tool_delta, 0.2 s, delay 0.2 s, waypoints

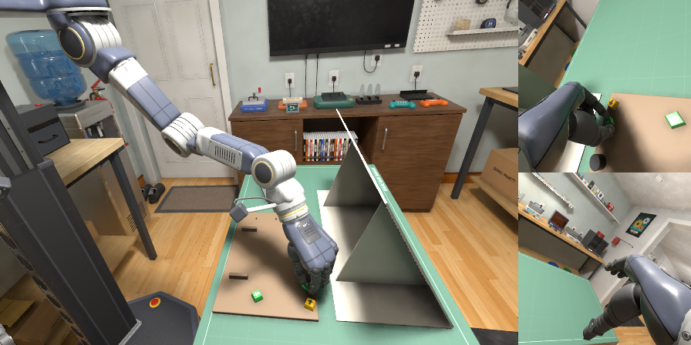R -227 221 104, 56 77 -31, 67 -64 -38, 96, tips 15 -12 123, 21 106 124, 4 106 125, -13 107 122, -28 104 102. L 63 446 331, 0 100 0, -56 0 83, 2, tips 15 -34 125, 16 -59 126, 6 -44 70, -10 -41 62, -21 -39 56. Base. Camera 471, -4 49 87, 100 7 0

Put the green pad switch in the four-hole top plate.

R500500501t500500500i500500500m500500500r500500500 L494511476500501499498t501491498i501509498m500500496r500499496l500500497 B500500500
